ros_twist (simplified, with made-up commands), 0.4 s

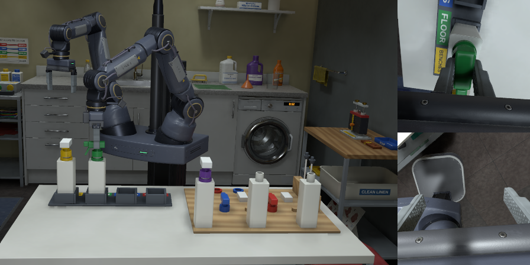R 307 -260 356, 0 0 -100, 0 -100 0, 110. L 535 78 216, 0 0 -100, 82 58 0, 23. Base. Camera 1868 1034 635, -90 -38 -22, -40 91 5

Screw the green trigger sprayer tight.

right_twist: {linear: {x: 0.000, y: -0.001, z: 0.000}, angular: {x: 0.00, y: 0.00, z: 0.00}}
right_gripper: {position: 0.110}
left_twist: {linear: {x: -0.001, y: 0.001, z: 0.000}, angular: {x: 0.01, y: 0.00, z: -0.38}}
left_gripper: {position: 0.000}
cmd_vel: {linear: {x: 0.000, y: 0.000}, angular: {z: 0.000}}
